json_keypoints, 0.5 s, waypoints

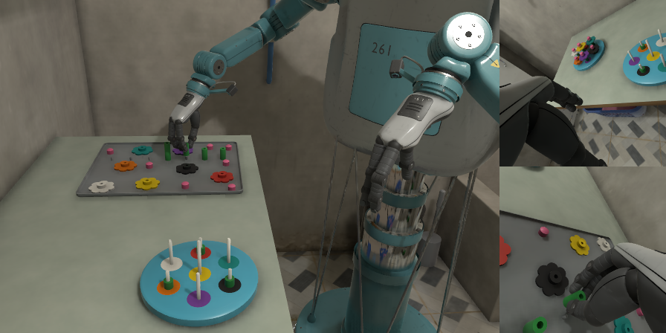R 293 -476 834, 0 0 -100, 100 2 0, 7, tips 16 35 124, 24 57 125, 6 58 125. L 388 132 991, 0 0 -100, -100 0 0, 96, tips 15 12 123, 21 -106 124, 4 -106 125. Base. Camera 931 357 1290, -65 -61 -44, -69 72 2
{"right": {"points": [292.6, -476.6, 953.6, 278.9, -476.7, 833.6, 306.1, -476.0, 833.6], "thumb": [15.7, 35.0, 123.9], "index": [24.2, 56.9, 125.2], "middle": [6.4, 57.5, 125.3]}, "left": {"points": [387.8, 131.6, 1110.6, 329.8, 131.6, 990.7, 445.8, 131.7, 990.6], "thumb": [15.2, 12.0, 123.1], "index": [21.2, -105.7, 124.2], "middle": [4.1, -106.2, 125.3]}, "base": [0.0, 0.0, 0.000]}

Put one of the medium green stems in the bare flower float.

{"right": {"points": [371.2, -388.6, 981.7, 361.1, -388.5, 861.7, 381.1, -388.2, 861.7], "thumb": [15.7, 45.0, 120.9], "index": [23.3, 52.1, 123.6], "middle": [6.2, 53.2, 123.6]}, "left": {"points": [388.2, 131.7, 1110.5, 330.0, 131.6, 990.6, 446.0, 131.8, 990.4]}, "base": [0.0, -0.1, 0.000]}
